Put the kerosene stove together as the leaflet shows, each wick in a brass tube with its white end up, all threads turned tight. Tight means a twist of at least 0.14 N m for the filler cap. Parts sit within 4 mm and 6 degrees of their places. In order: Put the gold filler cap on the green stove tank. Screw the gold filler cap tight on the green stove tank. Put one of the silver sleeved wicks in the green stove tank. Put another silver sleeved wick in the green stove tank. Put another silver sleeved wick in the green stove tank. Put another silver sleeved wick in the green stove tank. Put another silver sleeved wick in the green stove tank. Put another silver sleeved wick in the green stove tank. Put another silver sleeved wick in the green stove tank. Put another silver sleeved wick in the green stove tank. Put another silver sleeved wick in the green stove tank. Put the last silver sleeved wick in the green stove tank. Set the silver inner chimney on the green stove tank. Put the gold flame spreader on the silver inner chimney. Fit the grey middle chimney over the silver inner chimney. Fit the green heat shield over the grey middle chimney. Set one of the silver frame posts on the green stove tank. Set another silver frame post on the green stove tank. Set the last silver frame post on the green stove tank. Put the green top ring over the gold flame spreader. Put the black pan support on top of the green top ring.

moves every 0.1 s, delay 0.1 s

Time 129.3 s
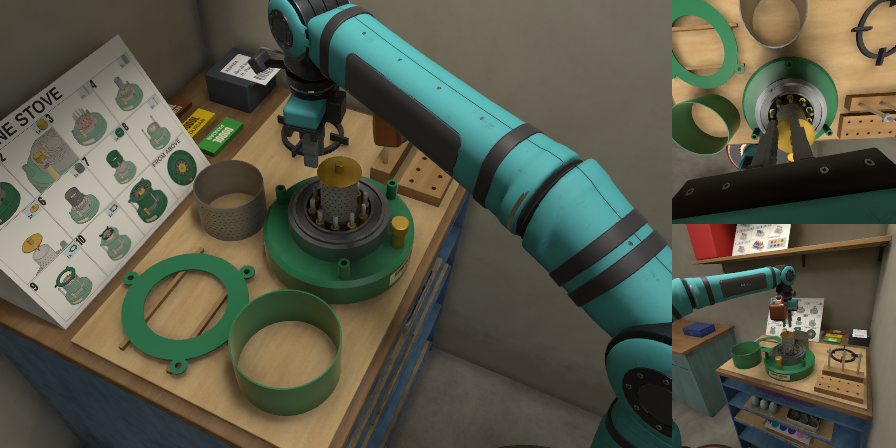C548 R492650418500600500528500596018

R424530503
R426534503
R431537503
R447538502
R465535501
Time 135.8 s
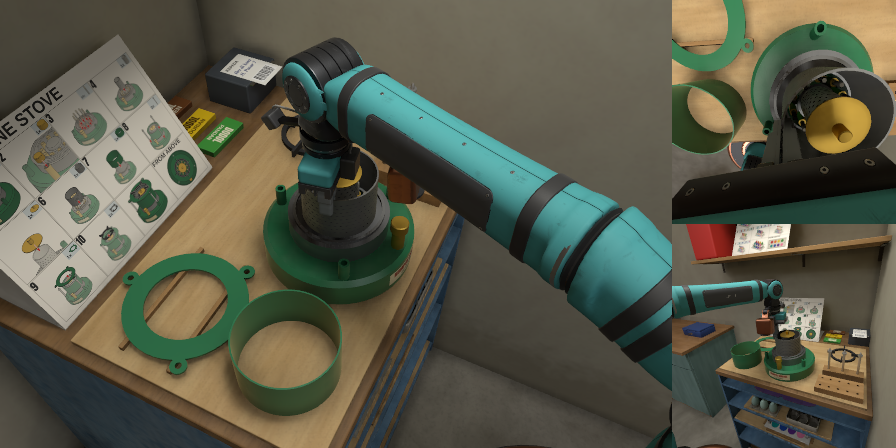C548 R500662403500600500528500596001

hold
hold
R501499499
R501497499
R501486499
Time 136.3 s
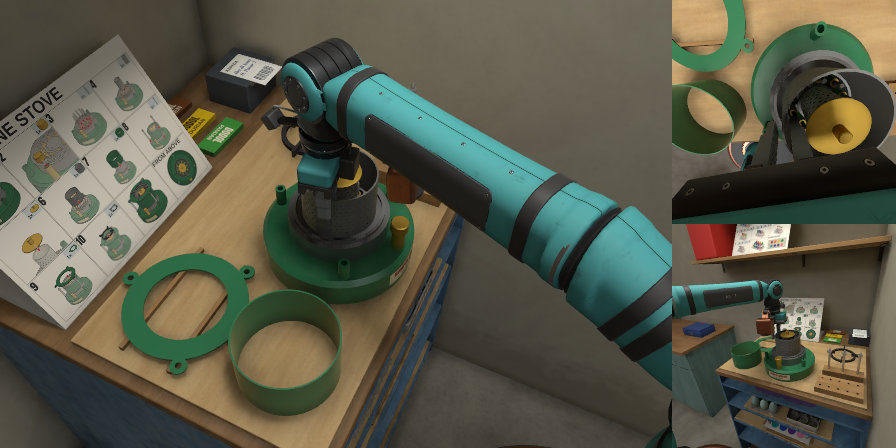C548 R499662403500600500528500596018

R500474497
R497471489
R493477477
R487493458
R481509444500500501500
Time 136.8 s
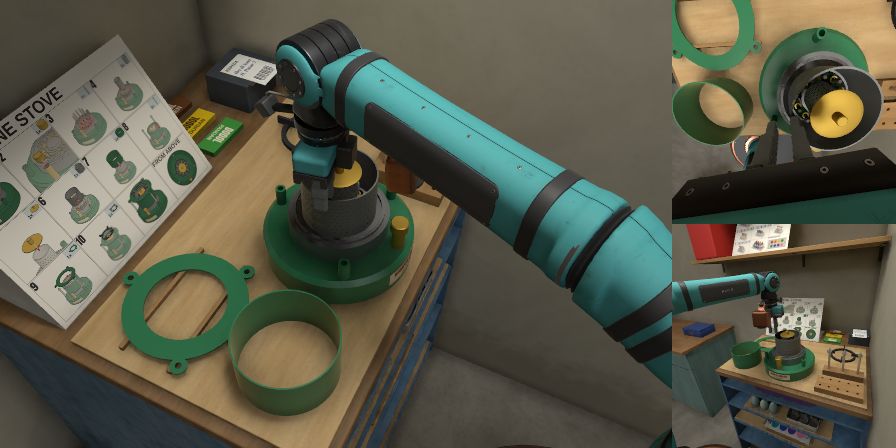C548 R498654399500600500528500596018

R480528440
R482542446
R488547463
R494544479
R498530492
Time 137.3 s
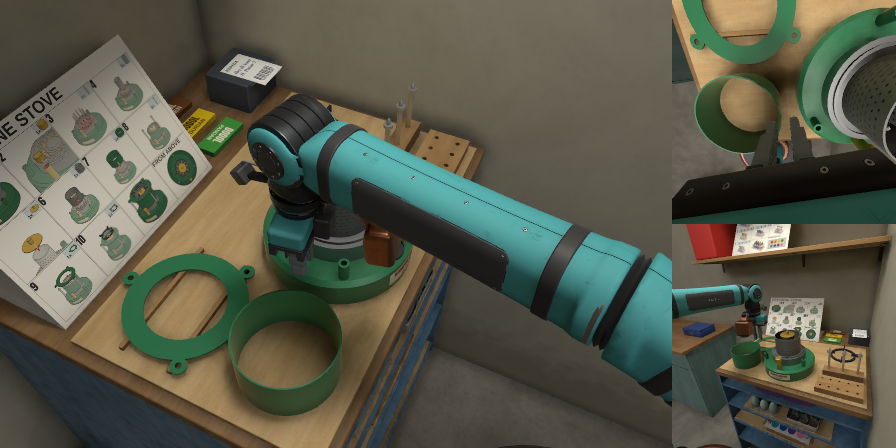C548 R491667378500600500528500596018

R500517497
hold
R501502499
hold
hold
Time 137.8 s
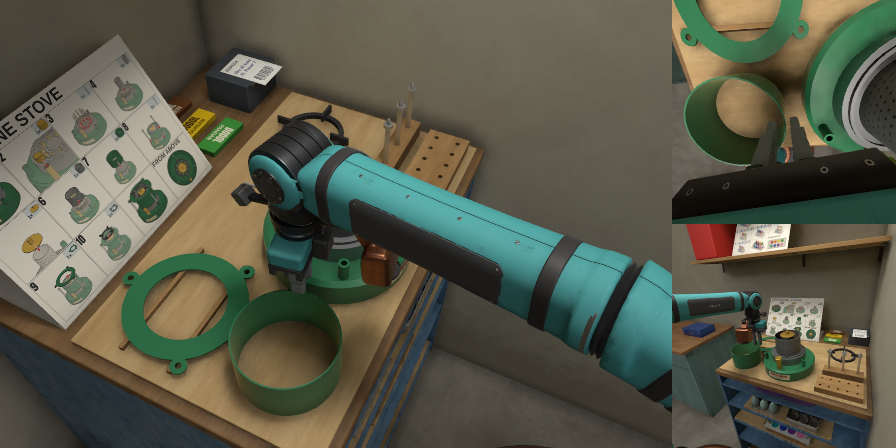C548 R490674377500600500528500596018

hold
R501499499
hold
hold
R501500499
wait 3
R501512499
R501526499
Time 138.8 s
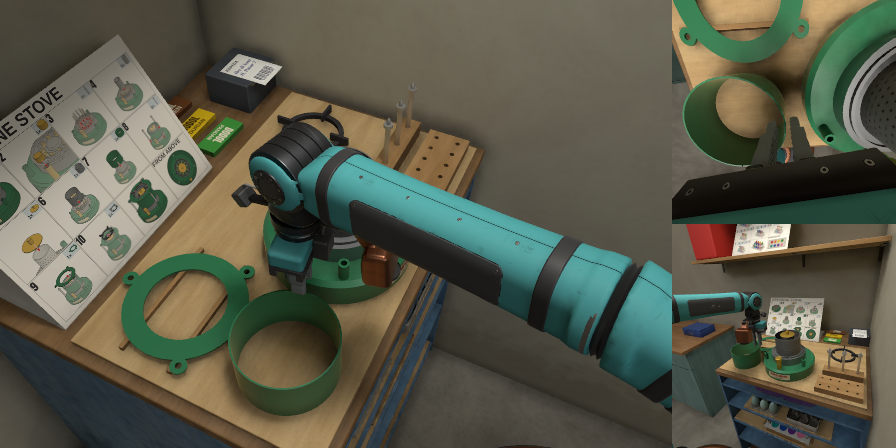C548 R490674377500600500528500596018

R501532499
R501529499
R501518499
hold
hold
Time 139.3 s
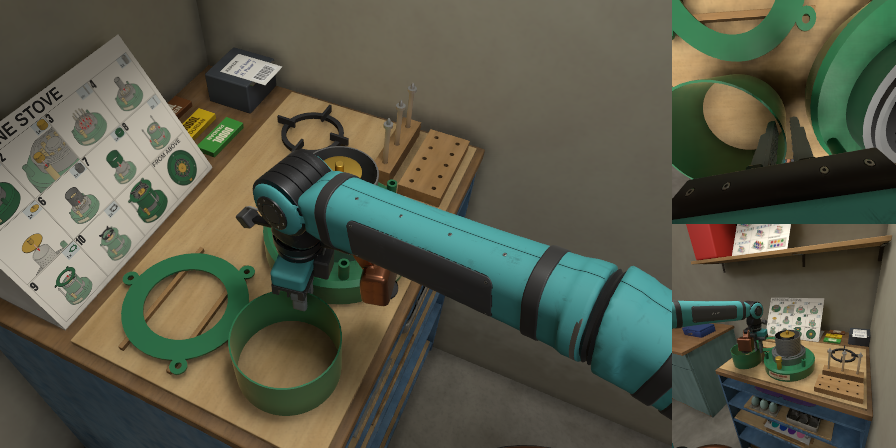C548 R490685377500600500528500596018

hold
hold
R501499499500500500482
hold
hold
hold
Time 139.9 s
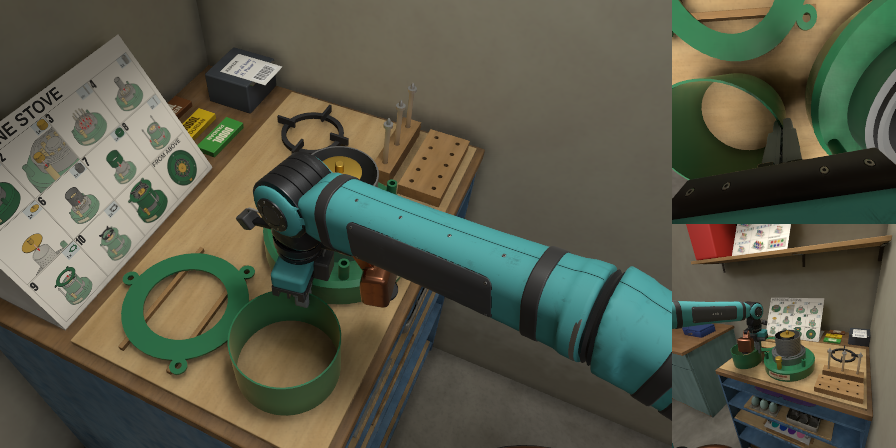C548 R491685377500600500528500596001

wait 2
R500483500
R500466500
R501444500
R502430501
R504422508
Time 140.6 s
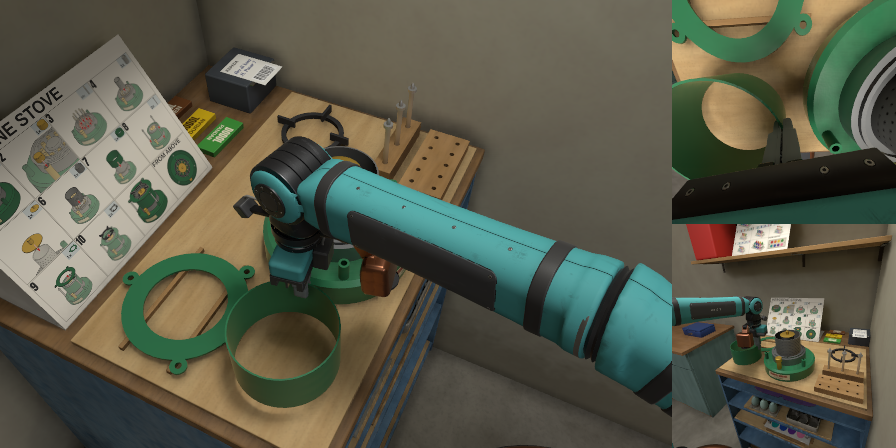C548 R490677377500600500528500596000

R507422518
R512428532
R516435543
R519444554
R522452561
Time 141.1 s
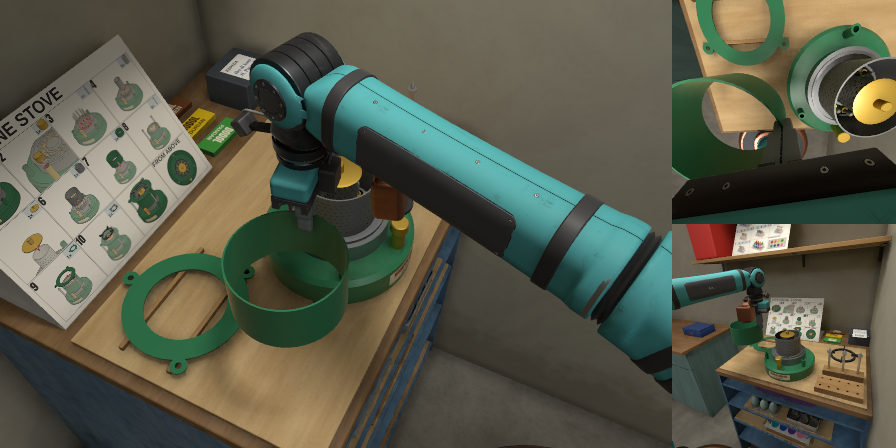C548 R493647386500600500528500596000

R524462567
R526470571
R527479574
R527488575
R525501568
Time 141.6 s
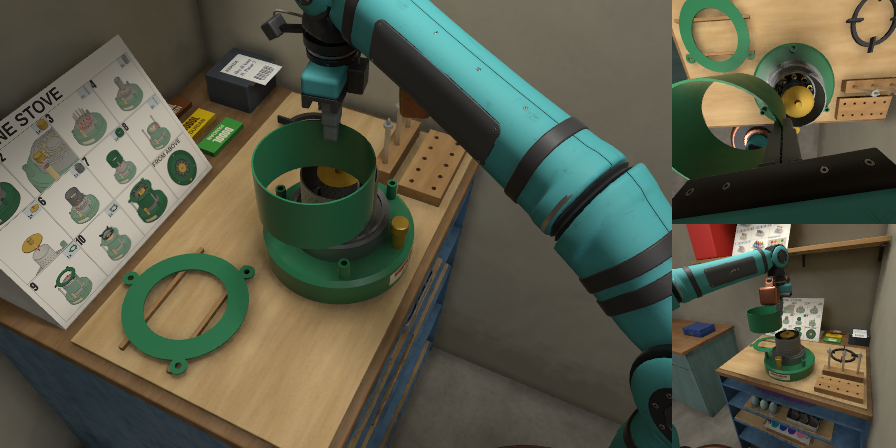C548 R502631414500600500528501596000

R521513557
R515521537
R509523520
R504517507
R502509501
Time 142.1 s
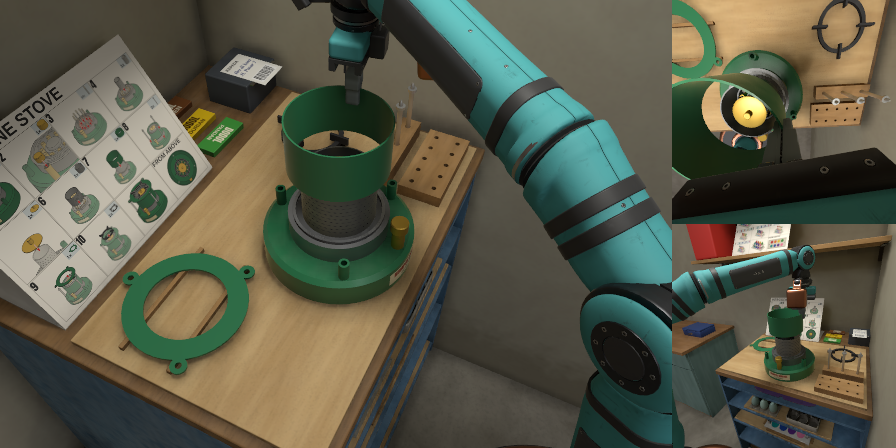C548 R510636435500600500528500596000

hold
hold
hold
R501513499
R500528499
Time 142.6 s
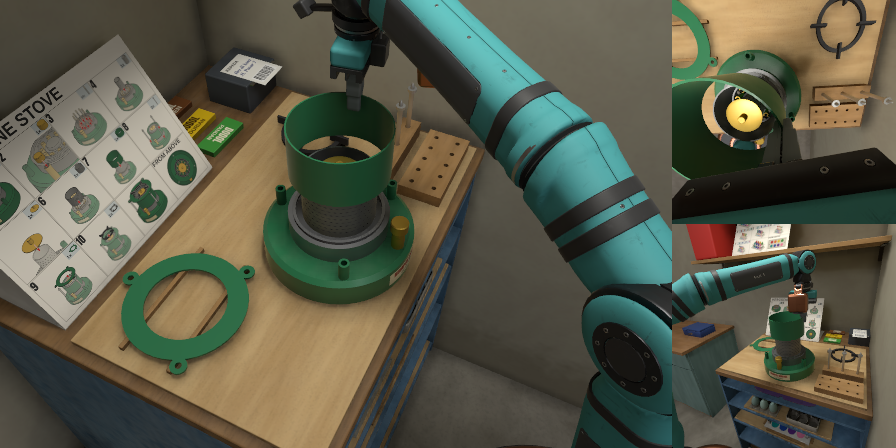C548 R510639436500600500528500596000

R500543498
R500547498
R501542498
R501532499
R501522499
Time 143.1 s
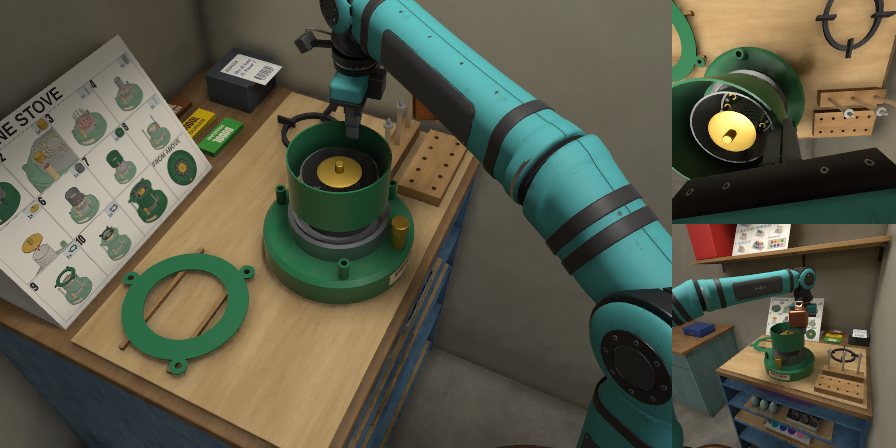C548 R510655436500600500528500596000

R501516498
R501509498
hold
hold
R501499499
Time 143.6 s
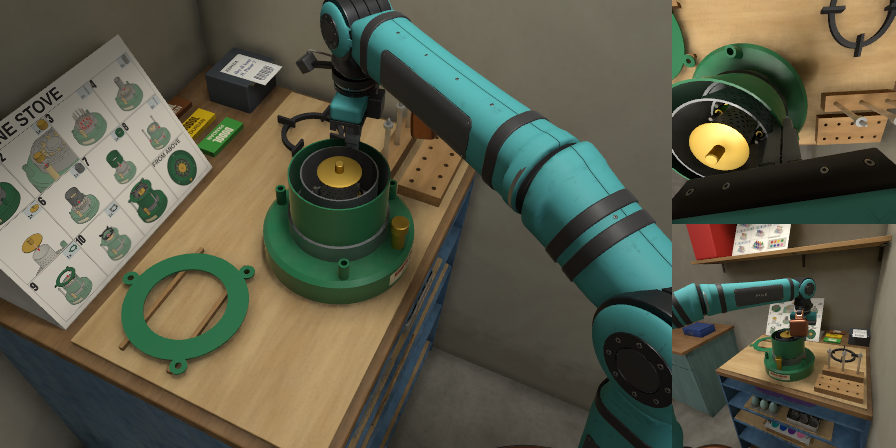C548 R510662436500600500528500596000

hold
hold
R501500499500500500510
hold
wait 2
R501493499
